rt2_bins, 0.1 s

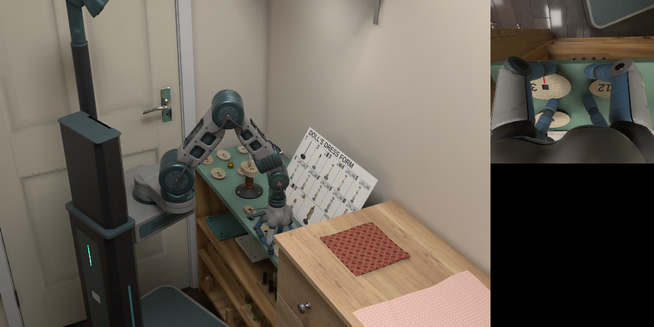R 270 -377 17, 0 0 -100, 91 41 0, 69, tips 0 -48 157, 40 0 156, 0 40 156, -48 0 157. Base. Camera -1000 -1467 1300, 62 60 -50, 70 -71 0

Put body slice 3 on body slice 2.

0 128 128 132 128 128 128 183 128 128 128 128 128 128 128 128 128 128 128 128 128 128 128
